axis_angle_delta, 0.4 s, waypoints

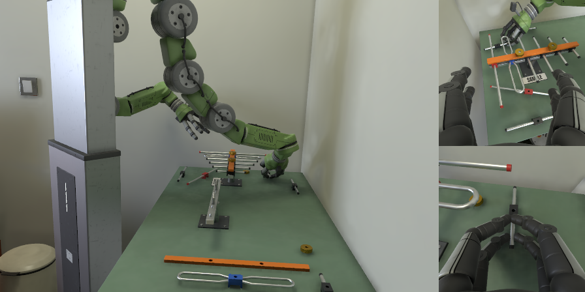R 613 -184 32, 46 61 -64, 80 -60 0, 0, tips 18 -7 146, 18 5 146, -18 10 147, -18 -10 147. L 445 56 191, 37 -69 -62, -89 -46 -3, 126, tips 18 74 147, 18 -74 147, -18 -74 147, -18 74 147. Base. Camera -579 -1067 444, 69 69 -20, 71 -70 4

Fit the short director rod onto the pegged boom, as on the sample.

right position: -0.6 -0.8 0.0; thumb: 0.0 0.1 0.0; index: 0.0 -0.3 -0.2; middle: 0.0 -0.7 -0.3; ring: 0.0 0.7 -0.3
left position: 0.0 0.0 0.0; rotation: -0.32 -0.93 -0.18 0.1
base: 0.0 0.0 0.0
